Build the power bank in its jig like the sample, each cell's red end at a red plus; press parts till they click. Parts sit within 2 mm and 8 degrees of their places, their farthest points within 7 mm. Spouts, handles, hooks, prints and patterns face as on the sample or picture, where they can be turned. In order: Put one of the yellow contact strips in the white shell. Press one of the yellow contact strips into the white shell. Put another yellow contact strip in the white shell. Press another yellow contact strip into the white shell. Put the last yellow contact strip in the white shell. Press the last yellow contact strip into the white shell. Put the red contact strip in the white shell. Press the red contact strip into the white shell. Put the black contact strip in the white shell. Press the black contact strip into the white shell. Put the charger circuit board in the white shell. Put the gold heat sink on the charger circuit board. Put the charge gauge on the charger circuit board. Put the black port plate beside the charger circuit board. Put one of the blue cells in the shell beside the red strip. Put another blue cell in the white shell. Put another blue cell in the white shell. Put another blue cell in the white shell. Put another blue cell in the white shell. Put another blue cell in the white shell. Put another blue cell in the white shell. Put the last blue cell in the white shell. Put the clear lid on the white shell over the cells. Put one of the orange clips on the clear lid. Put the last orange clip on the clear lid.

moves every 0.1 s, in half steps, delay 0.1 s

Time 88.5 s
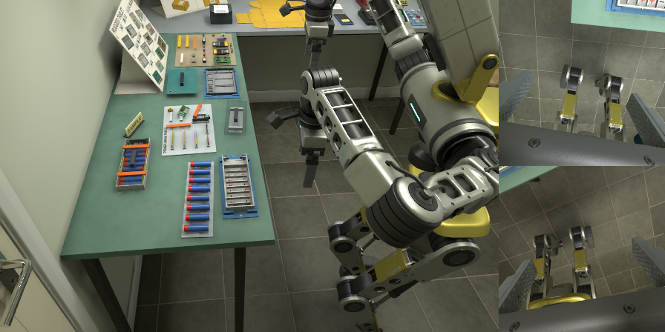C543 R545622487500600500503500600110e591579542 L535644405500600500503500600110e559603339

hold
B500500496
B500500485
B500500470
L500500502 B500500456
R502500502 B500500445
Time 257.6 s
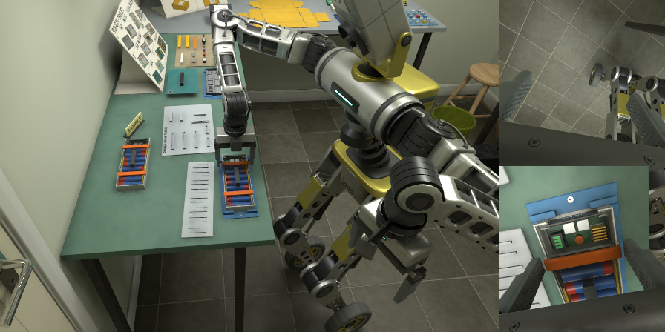C543 R493694462500600500599500511092e484613529 L559644339500600500454500589110e623621334

R500492498
R500480498
R500462496
R501444488502500500513
R505432458
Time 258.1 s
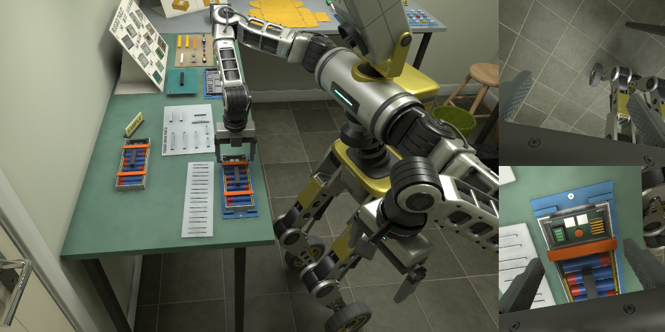C543 R493688461500600500599500511092e484611529 L559644339500600500454500589110e623621334

R509426427e494456433
R511424409e496456415
R511422405e502458412
R511424407e508462414
R510432413e511468423
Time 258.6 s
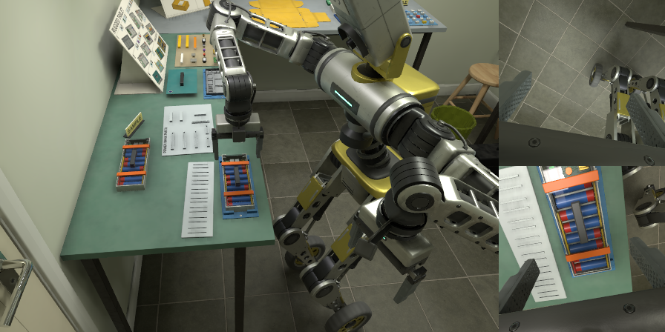C543 R496667440500600501599500511105e484600512 L559644339500600500454500589110e623621334

R508450434e511478441
R505468458
R502484480
R501496494498500500500
hold
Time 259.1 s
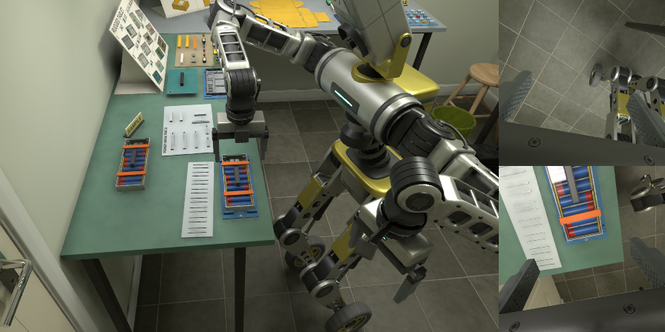C543 R497657427500600501599500511105e486594497 L559644339500600500454500589110e623621334

hold
hold
hold
hold
hold
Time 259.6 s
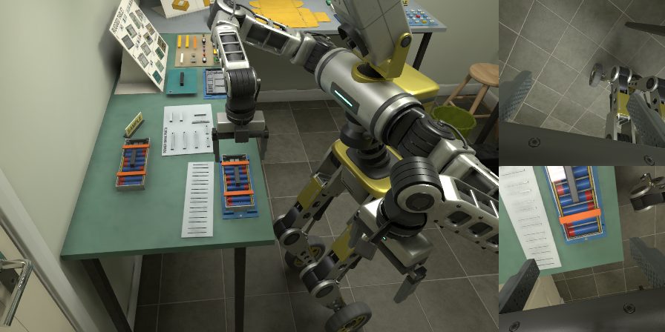C543 R497657427500600500599500511105e486595498 L559644339500600500454500589110e623621334

hold
hold
hold
hold
hold
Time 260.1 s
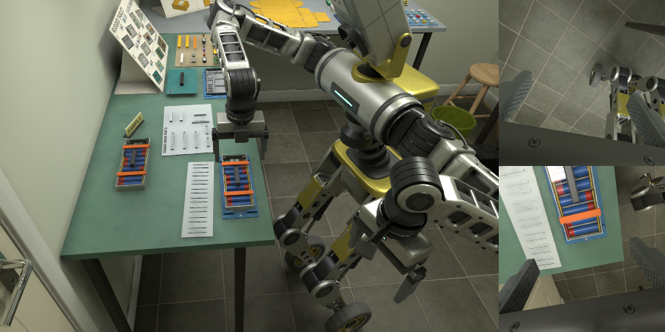C543 R497657427500600500599500511105e486595498 L559644339500600500454500589110e623621334

done
